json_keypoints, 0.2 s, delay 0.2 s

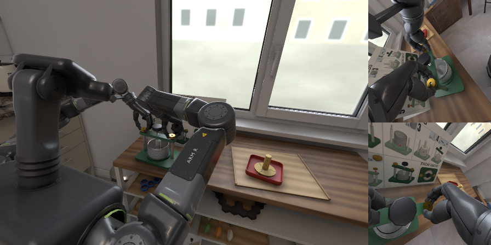R 585 -45 153, 0 0 -100, 79 -62 1, 20, tips 16 29 124, 24 63 125, 6 65 125, -10 42 56, -22 42 51. L 587 111 153, 0 -1 -100, -18 98 0, 21, tips 14 -29 124, 24 -65 125, 7 -64 125, -10 -43 56, -22 -42 51. Base. Camera -25 -341 539, 84 33 -43, 38 -93 3
{"right": {"points": [584.5, -44.3, 273.0, 569.1, -32.4, 152.9, 600.8, -57.3, 153.1], "thumb": [16.3, 28.9, 123.9], "index": [24.4, 63.3, 125.0], "middle": [5.8, 65.3, 125.2], "ring": [-10.4, 42.5, 55.7], "little": [-22.1, 42.1, 50.7]}, "left": {"points": [587.1, 111.5, 272.5, 583.1, 130.9, 152.4, 590.6, 90.8, 152.6], "thumb": [13.9, -28.8, 124.0], "index": [24.1, -64.9, 125.1], "middle": [6.5, -64.2, 125.1], "ring": [-10.3, -42.5, 56.0], "little": [-21.8, -41.5, 51.3]}, "base": [0.0, 0.0, 0.000]}

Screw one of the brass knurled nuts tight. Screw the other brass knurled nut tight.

{"right": {"points": [583.9, -45.1, 273.4, 560.7, -46.0, 153.4, 606.7, -43.8, 153.4], "thumb": [15.5, 25.5, 124.1], "index": [24.6, 66.0, 125.1], "middle": [5.7, 68.8, 125.3], "ring": [-10.6, 42.5, 55.7], "little": [-21.4, 41.3, 51.3]}, "left": {"points": [584.9, 111.0, 272.6, 567.1, 125.7, 152.6, 602.7, 96.7, 152.6], "thumb": [14.3, -25.8, 124.1], "index": [23.3, -68.1, 125.2], "middle": [6.5, -67.0, 125.4], "ring": [-10.5, -42.3, 56.1], "little": [-21.4, -41.5, 51.3]}, "base": [0.1, 0.0, 0.000]}
